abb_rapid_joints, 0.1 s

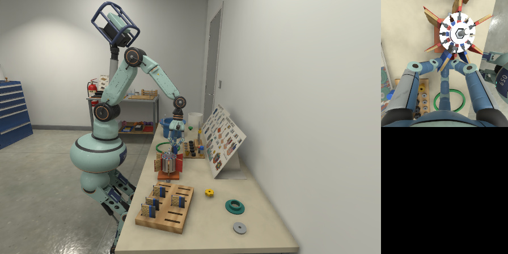R joints 11 17 113 -21 44 -149, 395 -150 154, -7 -27 -96, -90 44 -5, 3, tips 0 -13 146, 5 5 144, -7 5 144. Torso joints 247. Base. Camera 407 -1137 612, 7 94 -33, 100 -6 5
MoveAbsJ [10.8,16.9,113.1,-21.2,44.3,-148.5], vmax, fine, tool0;
g_MoveTo 2.9;
Set_thumb [0.0,-12.8,145.8];
Set_index [4.7,5.3,144.3];
Set_middle [-6.8,5.1,143.8];
Set_torso [247.1];
Set_base [0.0,0.0,0.0];

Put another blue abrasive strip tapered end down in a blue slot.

MoveAbsJ [10.7,19.4,114.0,-22.6,41.1,-146.5], vmax, fine, tool0;
g_MoveTo 0.0;
Set_thumb [0.0,-1.7,139.9];
Set_index [-6.3,-3.7,136.2];
Set_middle [2.3,-1.8,137.7];
Set_base [0.0,0.1,0.0];
